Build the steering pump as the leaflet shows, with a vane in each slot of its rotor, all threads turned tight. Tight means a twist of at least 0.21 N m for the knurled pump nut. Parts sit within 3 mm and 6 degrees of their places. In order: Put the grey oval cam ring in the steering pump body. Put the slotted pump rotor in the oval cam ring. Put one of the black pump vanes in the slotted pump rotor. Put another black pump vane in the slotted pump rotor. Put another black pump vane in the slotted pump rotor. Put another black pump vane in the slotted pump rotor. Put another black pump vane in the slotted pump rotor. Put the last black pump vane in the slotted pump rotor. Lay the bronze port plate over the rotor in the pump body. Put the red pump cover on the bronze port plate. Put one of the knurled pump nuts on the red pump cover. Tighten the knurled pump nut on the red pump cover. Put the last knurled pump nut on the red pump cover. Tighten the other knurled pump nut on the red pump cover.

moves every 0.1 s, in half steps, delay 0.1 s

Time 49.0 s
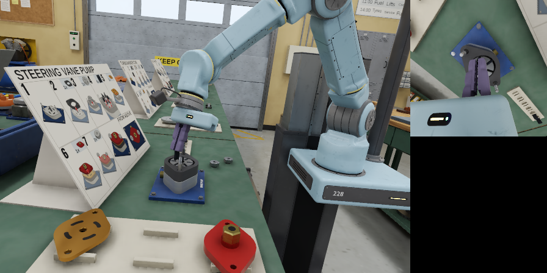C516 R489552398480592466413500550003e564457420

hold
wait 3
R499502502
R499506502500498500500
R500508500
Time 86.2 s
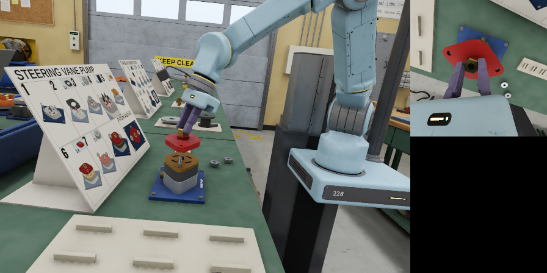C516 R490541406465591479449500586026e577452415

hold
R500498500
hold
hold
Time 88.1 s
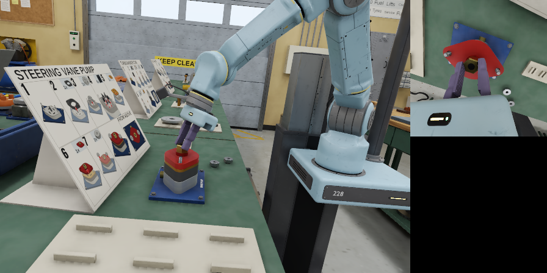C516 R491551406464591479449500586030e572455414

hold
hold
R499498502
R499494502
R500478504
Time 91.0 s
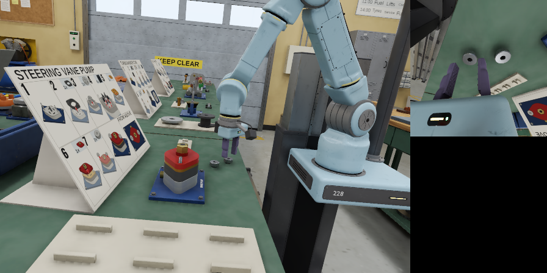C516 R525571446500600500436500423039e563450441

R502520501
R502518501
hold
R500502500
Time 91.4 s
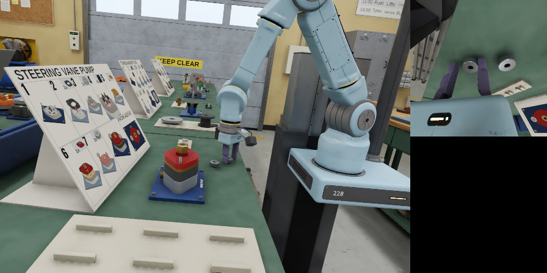C516 R525575446500600500436500423039e561452441

R500500500500500500461
hold
hold
hold
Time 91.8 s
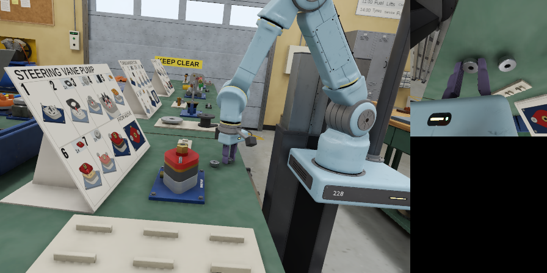C516 R525575446500600500436500423027e560452441

hold
hold
R497482497500498500500
R493464490500490500500
R489462480500462500500
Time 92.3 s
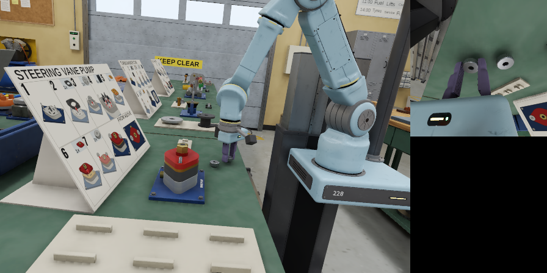C516 R524571445500600500438500421027e563450441

R483468473500434500500
R480468467500420500500
R476466461500414500500
R475468458499412502500
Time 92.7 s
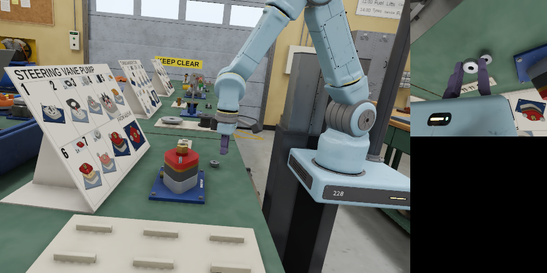C516 R521564439500600500483500401027e566448442

R474470460497414501500
R476468461498414499500
R476468459500412500500
R475470458500412500500
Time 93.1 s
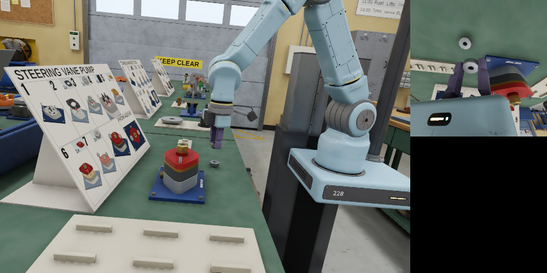C516 R515557431500600500548500412027e567446444

R474474460498414499500
R476476461497412501500e486506518
R476476461499412502500e486508516
R476476461499414502500
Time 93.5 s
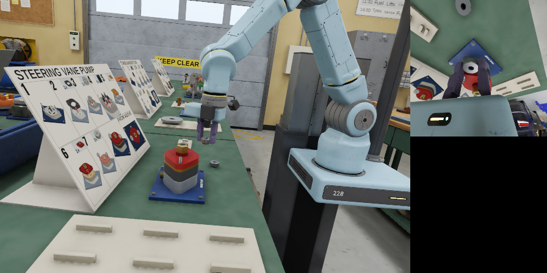C516 R509551421500600500595500469027e564448448

R475478458498414499500
R476480459498412499500
R474482460499412502500
R474484460499412502500
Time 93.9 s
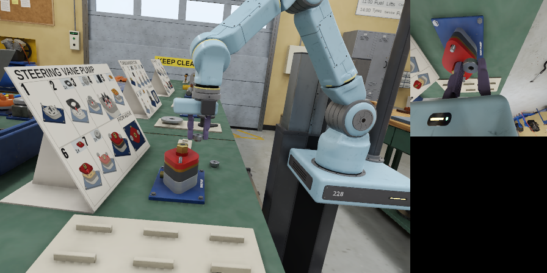C516 R503546412500600500594500535027e560451449

R476486461498412499500
R476486461498412499500
R476486461497412501500
R476488461499412502500
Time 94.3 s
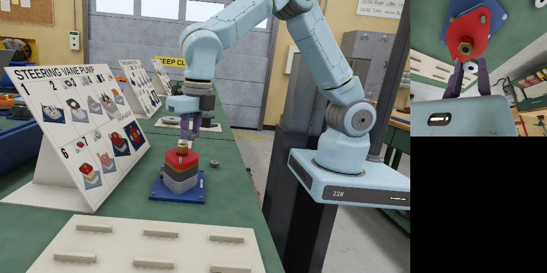C516 R499544404500600500558500581027e555454449

R475490463499414502500
R478502464498420499500
R482516470498432499500
R488530482500460500500
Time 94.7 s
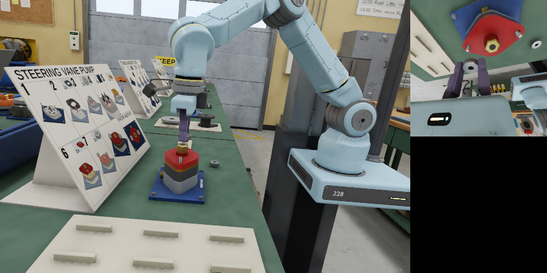C516 R493544395500600500494500600027e547462447

R495536491
R499524497
R500508500
hold
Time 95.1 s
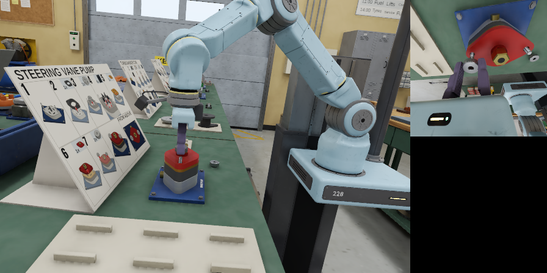C516 R492549394500600500489500599027e545465446

hold
R498506499
R498514499
R498516499
R500512500
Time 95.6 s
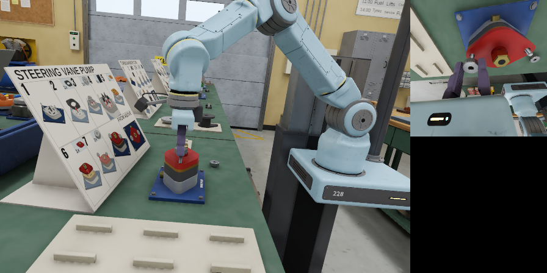C516 R492550394500600500489500599027e544465446

R500510500
R500510500
R500506500
hold
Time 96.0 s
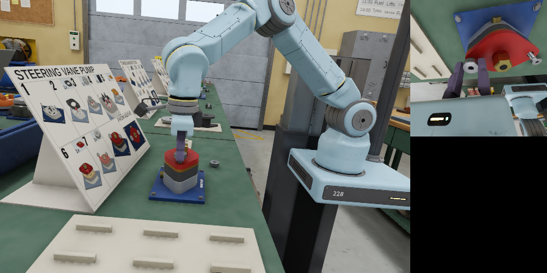C516 R492553394500600500489500599027e543466446

hold
R504502502500528500500e501498503
R506502501500556500500
R510502498500578500500
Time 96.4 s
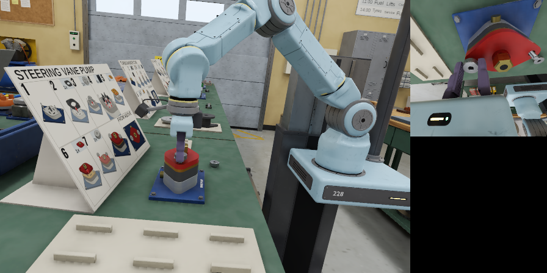C516 R493553394500600500497500600027e544466446

R511502496500594500500
R511502494501604498500
R510502491501606498500
R507502488503608499500
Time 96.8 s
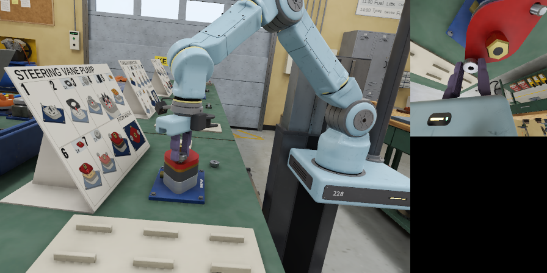C516 R495553393500600500569500573027e549462440

R506502487503606499500
R502502486501610498500
R498504484501612498500
R496504483503612499500
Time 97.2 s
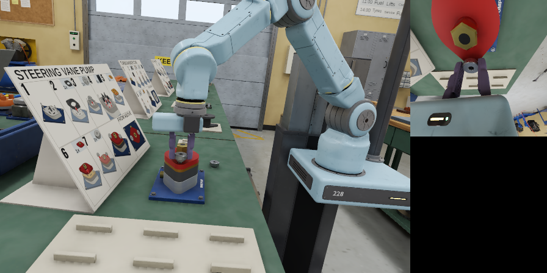C516 R496553391500600500600500499027e553461432

R492504483503614499500e509506465
R489504486500612500500
R486504487500612500500
R484504491500612500500
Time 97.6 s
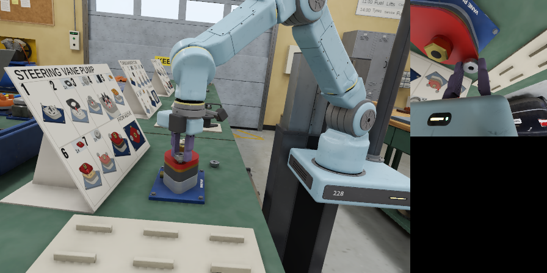C516 R495553388500600500564500423027e555462424

R483504495500612500500
R482504496500612500500
R482504501500612500500
R483504504502612501500
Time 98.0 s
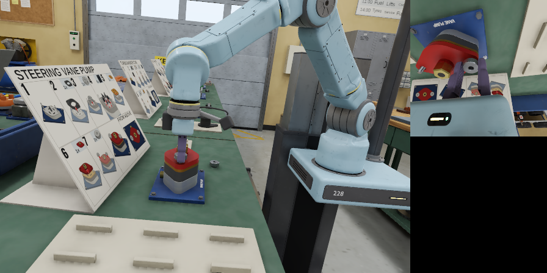C516 R493553387500600500484500401027e558465416

R483504508502614501500
R484504511500614500500
R488504512500614500500
R492506514502612501500
